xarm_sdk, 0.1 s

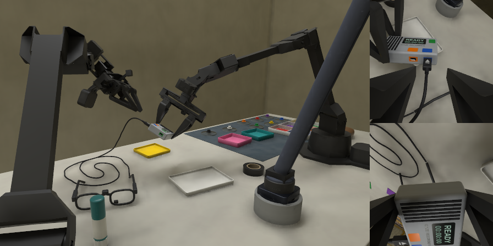R 336 46 130, 13 64 -75, -79 -40 -47, 55. L 366 125 201, -68 -27 -68, -56 79 24, 29. Camera -250 510 340, 71 -66 -24, -68 -73 0
right.set_servo_cartesian([336.1, 46.5, 130.2, -148.1, 27.3, -47.5])
right.set_gripper_position(703)
left.set_servo_cartesian([366.0, 124.7, 200.6, 160.4, -43.4, -131.0])
left.set_gripper_position(367)

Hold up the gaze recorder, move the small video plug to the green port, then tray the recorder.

right.set_servo_cartesian([336.1, 46.5, 130.2, -148.2, 27.3, -47.5])
right.set_gripper_position(574)
left.set_servo_cartesian([361.1, 120.4, 184.3, 159.5, -43.4, -130.5])
